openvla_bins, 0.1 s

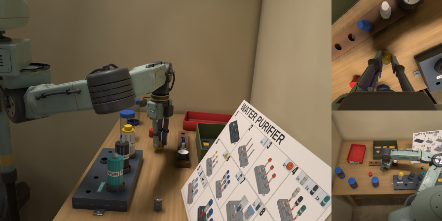R -25 107 1090, -4 96 29, -55 23 -80, 22. Base. Camera 459, 4 -96 -29

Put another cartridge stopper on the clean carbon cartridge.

129 120 114 128 128 128 2 128 128 128
